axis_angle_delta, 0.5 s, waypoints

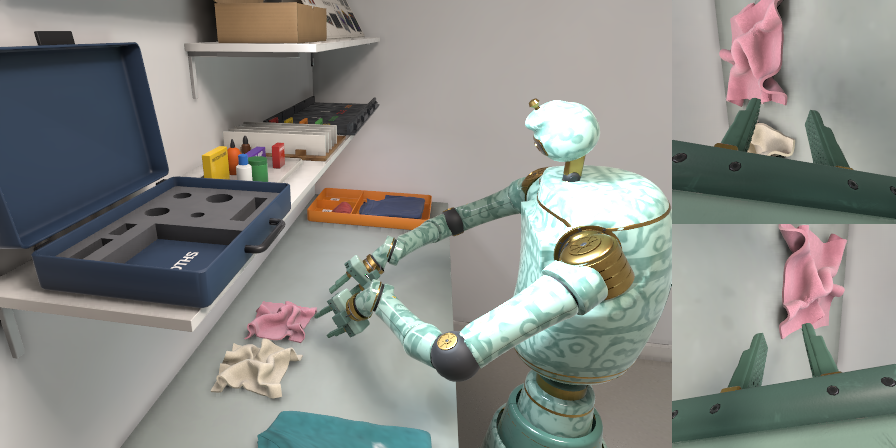R 633 -84 875, 72 27 -64, 61 21 77, 39. L 637 70 871, 70 -28 -65, -61 24 -76, 51. Base. Camera 390 1112 1606, 19 -91 -38, -98 -20 0

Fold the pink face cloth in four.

right position: 4.9 1.1 -2.9; rotation: -0.02 -0.17 0.98 2.1; gripper: 4.3
left position: 5.4 -2.8 -2.7; rotation: -0.10 -0.06 -0.99 3.6; gripper: 5.4
